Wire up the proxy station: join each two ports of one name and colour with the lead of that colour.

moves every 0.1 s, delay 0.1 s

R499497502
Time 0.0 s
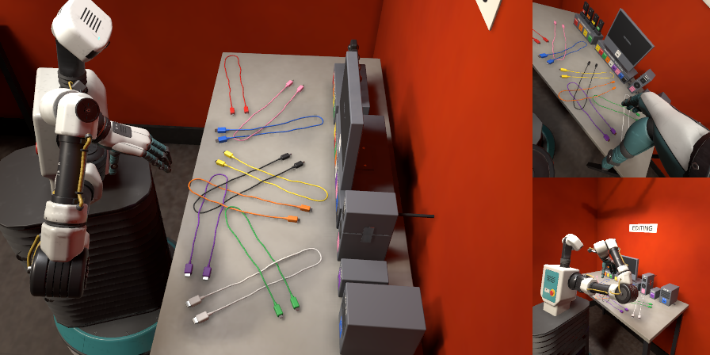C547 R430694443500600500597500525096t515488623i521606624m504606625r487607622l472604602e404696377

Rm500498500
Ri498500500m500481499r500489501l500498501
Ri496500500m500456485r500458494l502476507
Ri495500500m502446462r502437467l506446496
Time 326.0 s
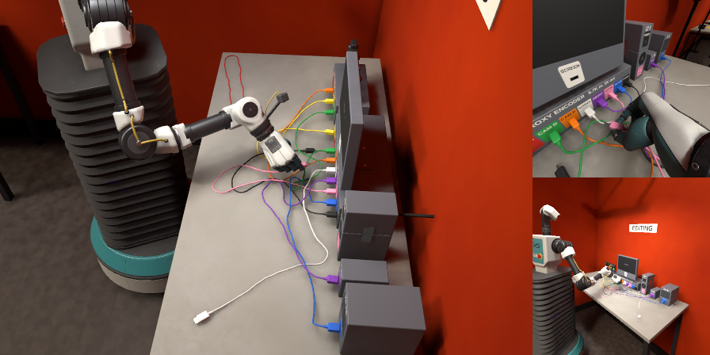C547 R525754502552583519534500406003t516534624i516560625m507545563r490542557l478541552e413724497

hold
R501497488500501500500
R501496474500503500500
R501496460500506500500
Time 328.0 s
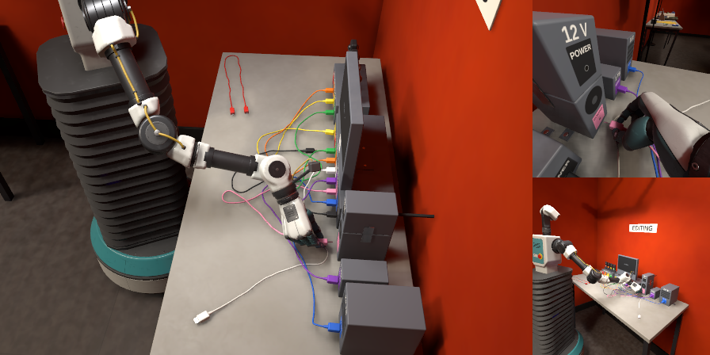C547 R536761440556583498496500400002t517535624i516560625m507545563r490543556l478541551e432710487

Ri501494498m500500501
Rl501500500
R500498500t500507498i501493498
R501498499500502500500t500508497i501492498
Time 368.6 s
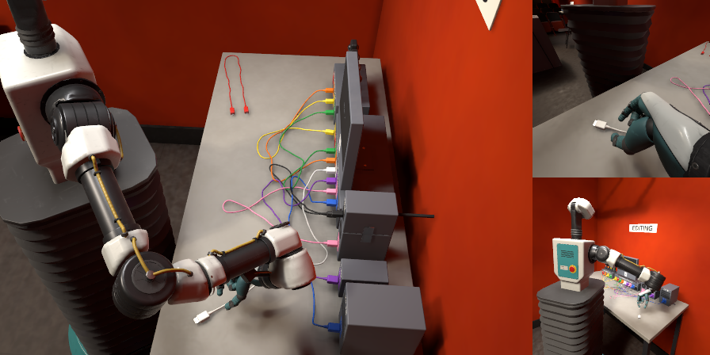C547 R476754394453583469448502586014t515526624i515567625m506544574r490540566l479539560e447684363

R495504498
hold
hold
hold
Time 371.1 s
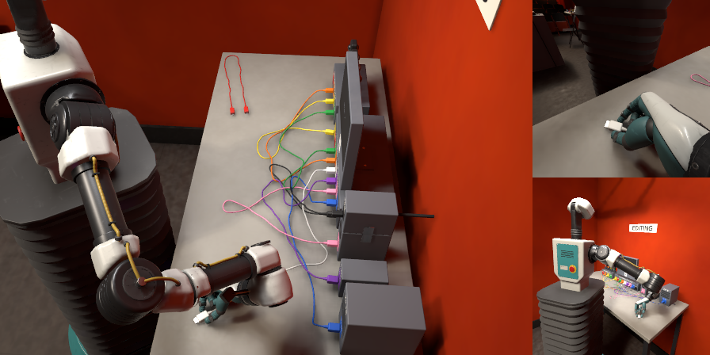C547 R465766391453583470447501585007t516531625i515563626m506544574r490540566l479539560e441686361

R504486508496503500500t501515495i502486495r500500497l501500497
R506487511490507500500t501509497i501491497m500500497l501501497
R508488515484512499500t501507498i501494498m500500497r500500497l501501497
R512487519481515498500m500500497r500500497
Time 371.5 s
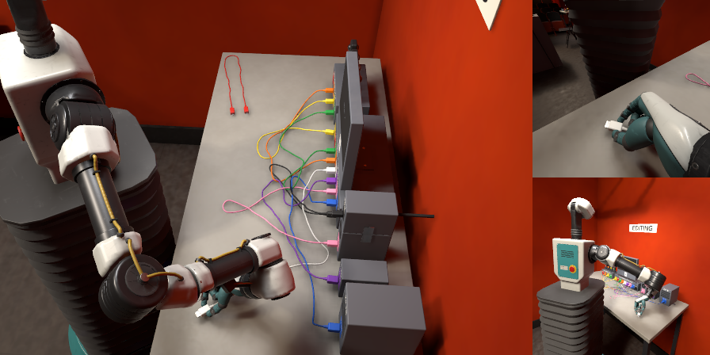C547 R466763394451581467451506587005t515533624i515562625m506544572r490540563l479539557e443683361

R515485522479518496500m500500497r500500497l500500498
R516484523478520495500i501493498m500500497r500500497l500500498
R517484522478521494500
R518485521479522493500m500500497r499501498l500501498
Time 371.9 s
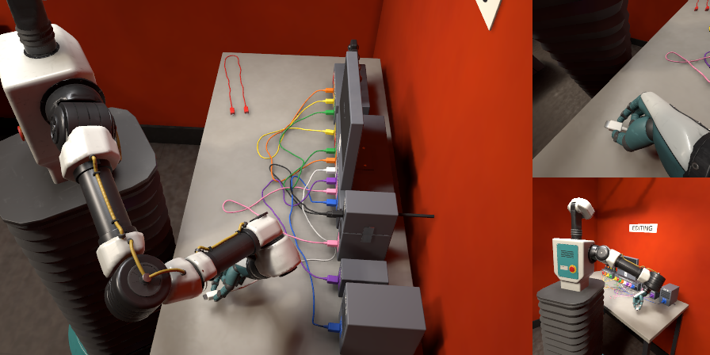C547 R472757401446572457473533590006t515532624i516562625m506544568r491540560l479540554e445685362

R518487519480523491500
R518488517482523490500
R519489515483524489500m500500498r500501499l500501499
R520490513484524489500
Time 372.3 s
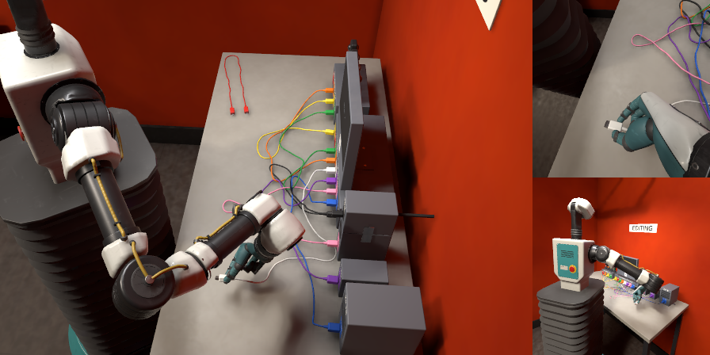C547 R479752409440567456506559581006t515532624i516562625m506544565r490541558l478541552e446689364

R520491510486525488500
R520492508487525487500
R515494505490520489500
R508497504
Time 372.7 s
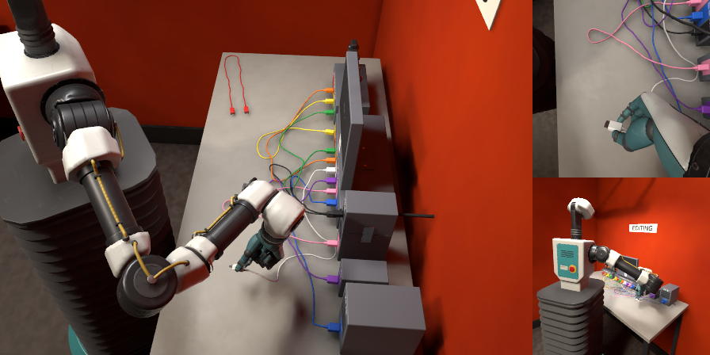C547 R488748413437568464541569559006t515532624i516562625m506544564r490542557l478542552e447690365

R502499502498503499500
hold
hold
R508497501496509494500
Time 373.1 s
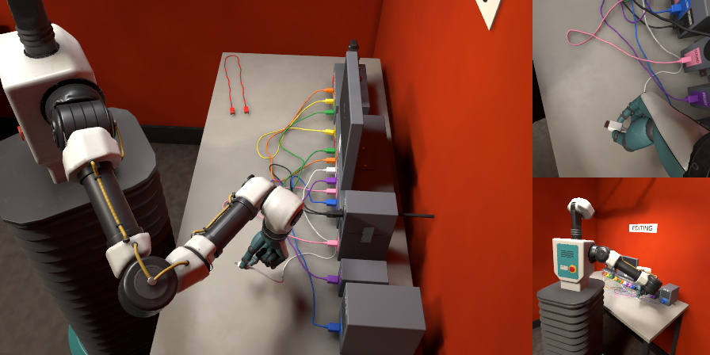C547 R490748414436570467550570551006t515532624i516562625m506544563r490542557l478542552e447692366

R516496501491519488500
R520495500490525485500
R520496499491526484500t502508498i501492498r500501499
R519496497491526484500t502507498i501493498
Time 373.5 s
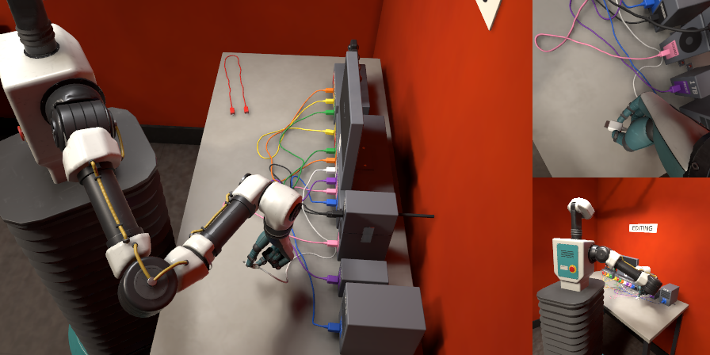C547 R495747414439575474568566532006t515532624i516562625m506544563r490542557l478542552e446692366

R517498496492525484500
R516498495493525483500
R515498494494525483500t500507498
R513498494495526483500
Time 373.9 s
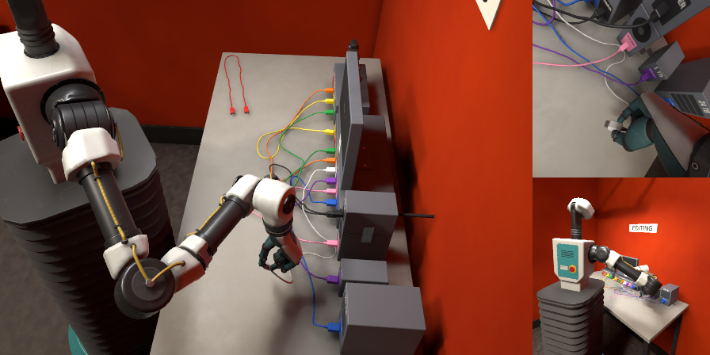C547 R503747412450585485586550497006t517532624i516562625m506544563r490542556l478542552e445693366

R510499494496526483500
R508499494498526482500
R505499495499526482500
R504499495500526482500
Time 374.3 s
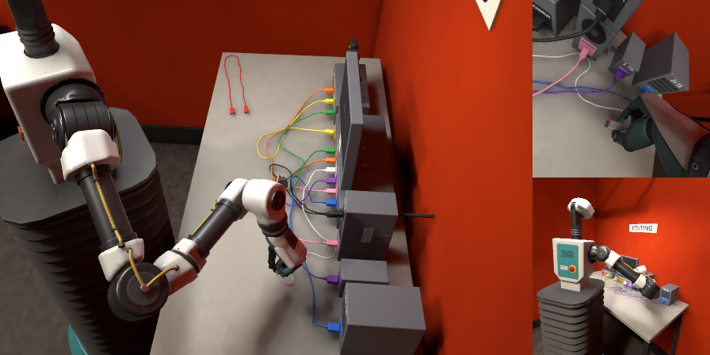C547 R508747410468595496588528462006t516532624i516562625m506544563r490542556l478542552e441697366

R502499496502526483500t501508498i501492498
R501499496503526483500t501507498i501493498
R500499496504526483500
R499499496504525483500i501492497
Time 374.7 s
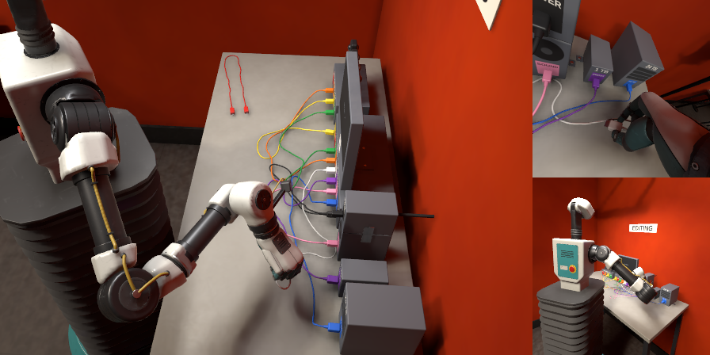C547 R511747407493600505573509432006t516532624i516562625m506544563r490542556l478542552e435703368

R499498495505526483500i501493498
R499498495505526483500i501492498
R499498495505525482500t500507498i501494498
R498498496504525482500i501493498
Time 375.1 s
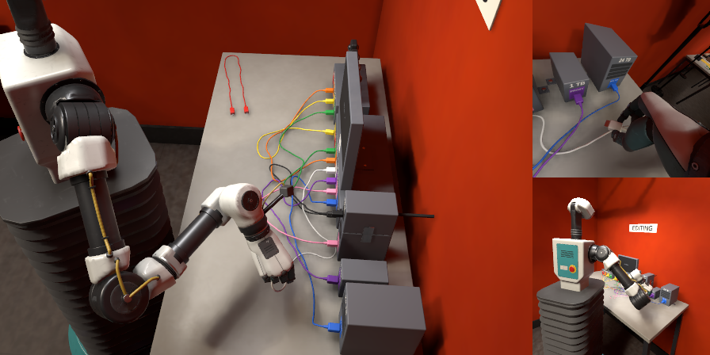C547 R511747405519598510545500411006t516532624i516562625m506544563r490542556l478542552e428712373

R498498495504525483500
R497499496503523484500
R497500498502520486500
R497500500501516489500
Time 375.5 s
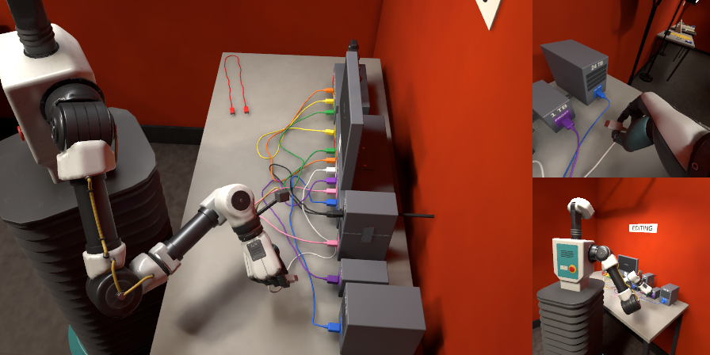C547 R511747403545589504512498401006t516532624i516562625m506544563r490542556l478542552e421722384

R497499500501512492500
R498499500501507495500
R499499501500503498500
hold
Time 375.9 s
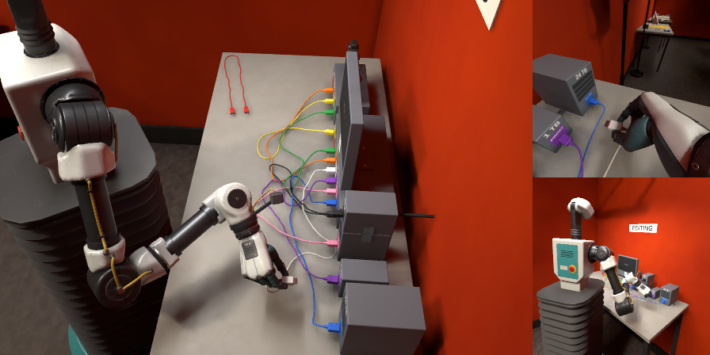C547 R511747402556583496493500400006t516532624i516562625m506544563r490542556l478542552e418728391

hold
hold
B500502500
B502509500
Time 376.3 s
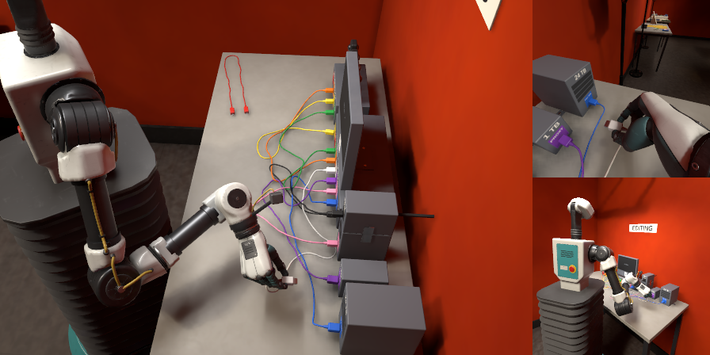C547 R511747402556583496493500400006t516532624i516562625m506544563r490542556l478542552e418728392

B504519501
B506529501
B508539501
B510547501
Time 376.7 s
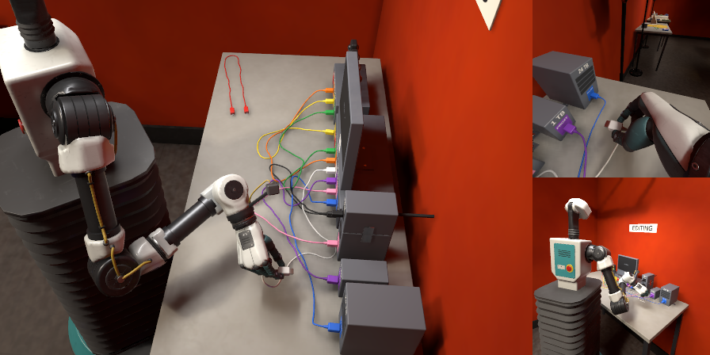C547 R508747411556583496493500400006t516532624i516562625m506544563r490542556l478542552e416729400

B511553502
B512559502
B512562502
B513565502
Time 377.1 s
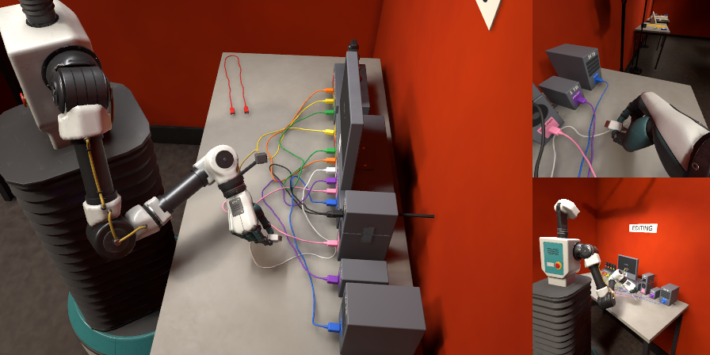C547 R502747436556583496494500400006t516532624i516562625m506544563r490542556l478542552e410728422

B514566502
B514567502
B513564502
B512559502
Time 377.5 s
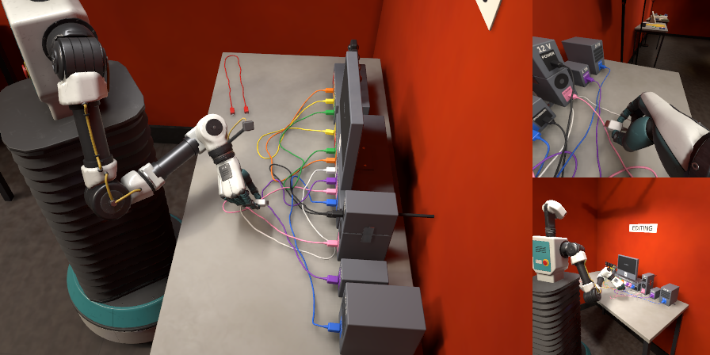C547 R494747465556583496494500400006t516532624i516562625m506544563r490542556l478542552e402728450

B511555502
B510549501
B508540501
B506531501
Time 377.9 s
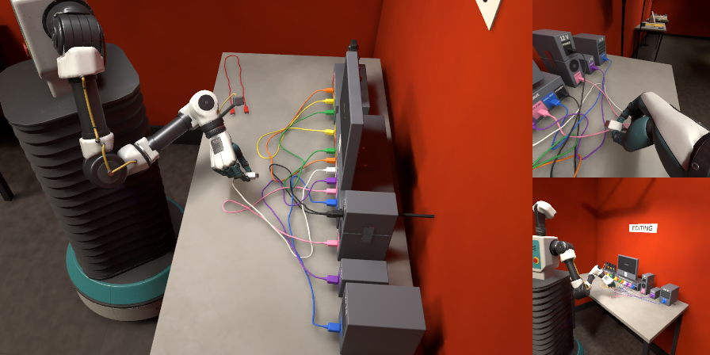C547 R487747488556583497495499400006t516532624i516562625m506544563r490542556l478542552e396728473

B504522501
B503512500
hold
hold
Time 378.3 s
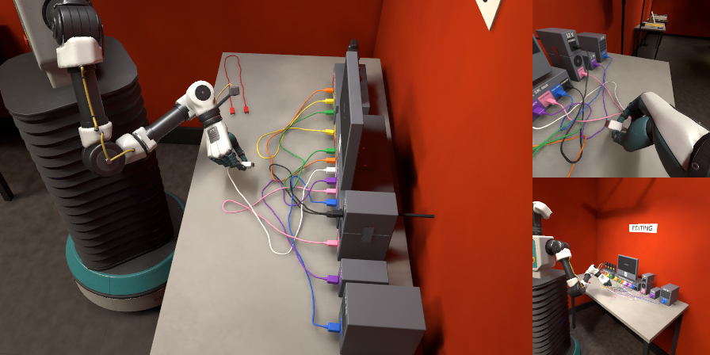C547 R485746496556583497495499400006t516532624i516562625m506544563r490542556l478542552e393728484

hold
hold
hold
hold
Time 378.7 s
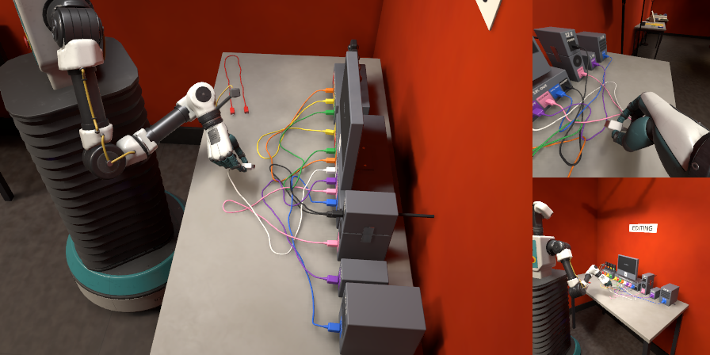C547 R485747495556583497495500400006t516532624i516562625m506544563r490542556l478542552e393728484

hold
hold
hold
hold
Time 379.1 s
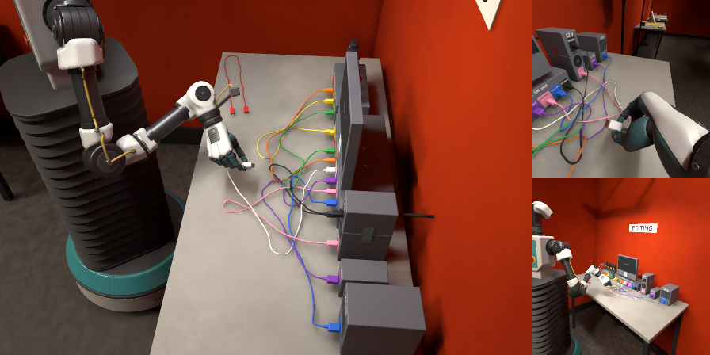C547 R485747496556583497495500400006t516532624i516562625m506544563r490542556l478542552e393728484

hold
R512495505
R525492508
R539489511
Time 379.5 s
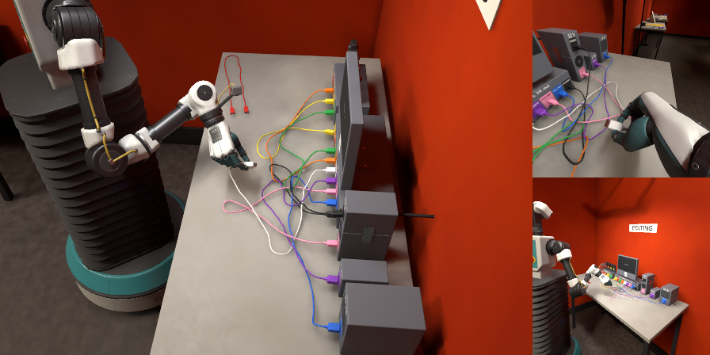C547 R488746496556583497495500400006t516532624i516562625m506544563r490542556l478542552e394729485

R546487513
R551485514
R553484514t501508498i501491497
R553484514t501510498i502489497
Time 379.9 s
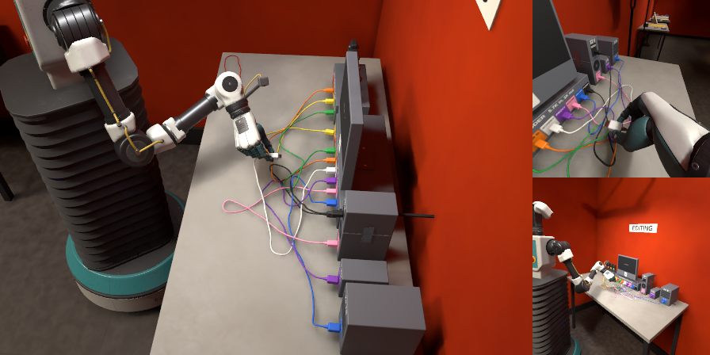C547 R507741501555583497495500400006t516532624i516562625m506544563r490542556l478542552e410730497

R550485513t501512497i502488496
R546487511t501514496i502486496m500501499l500500499
R541490509t501515495i502485495
R534494506t501516494i502484494
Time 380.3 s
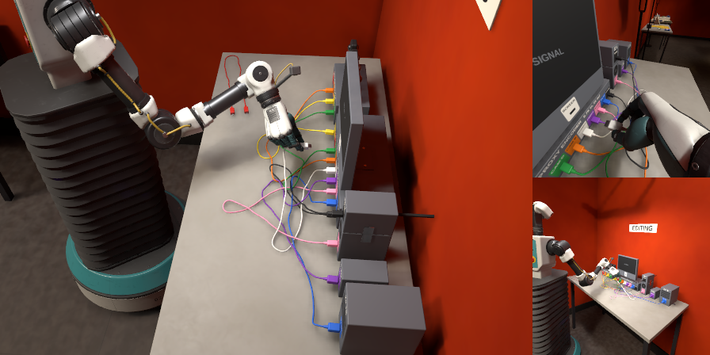C547 R527736505555583497495500400005t516533624i516561625m506545563r490542556l478542551e428726511

R527497503t501516495r500501500
R518498501i503484494
R511499500t501513496i502487495
R505499500t500508498i501492498
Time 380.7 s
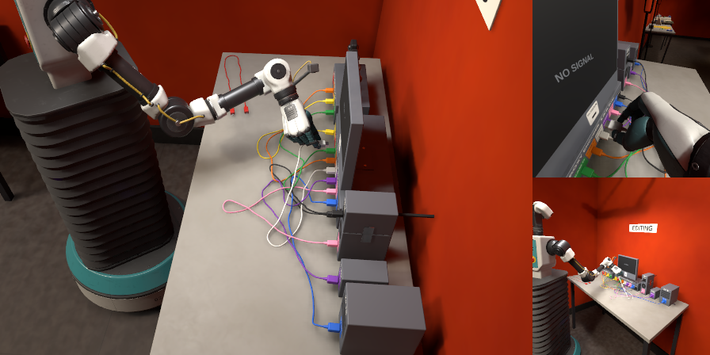C547 R538736506555583497495500400005t516533624i516561625m506545562r490543556l478542551e437721517

Rt500506498i501494498
Rm500500501
Rl501500501
hold
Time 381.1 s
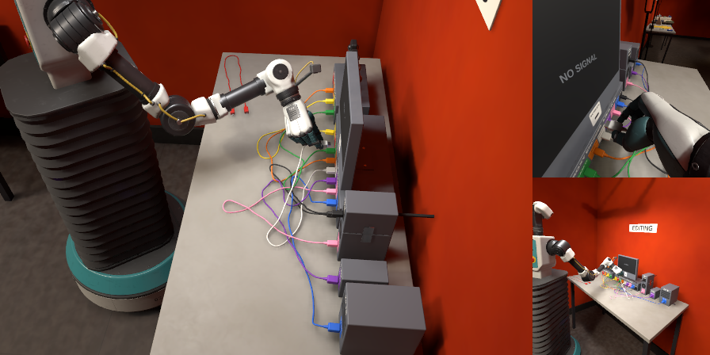C547 R539736506556583497495500400006t516532624i516562625m507545563r490543556l478542551e438720518

hold
hold
R498497500
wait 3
R504494497500503500500t501508498i501492498
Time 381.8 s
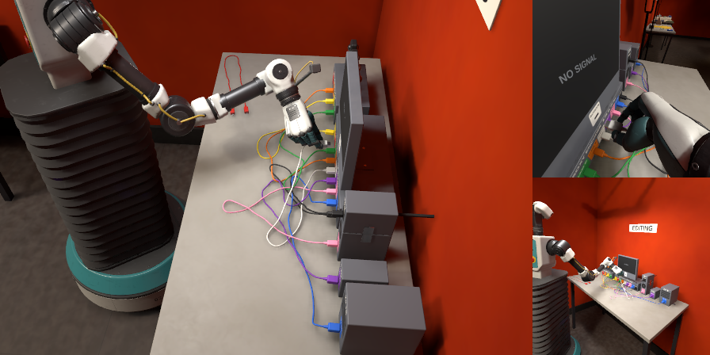C547 R539736506556583497495500400006t516532624i516562625m507545563r490543556l478542551e438720518

R509491495500506500500
R510491496500505500500
R506496499t500508498m500500499
R502498501500501499500
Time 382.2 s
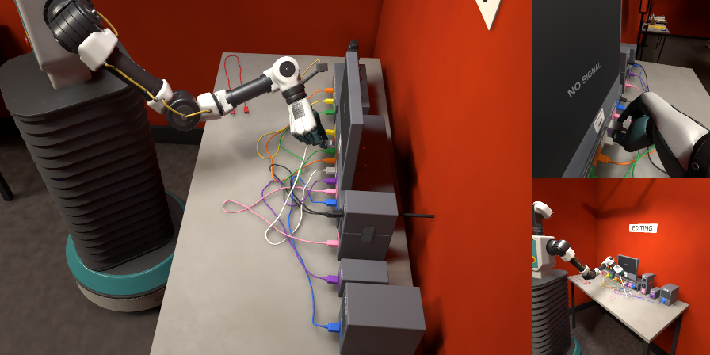C547 R542734505555583494489500401006t516532624i515562625m507545563r490543556l478542551e442717520

R499498501
hold
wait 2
R500498500
R501498501
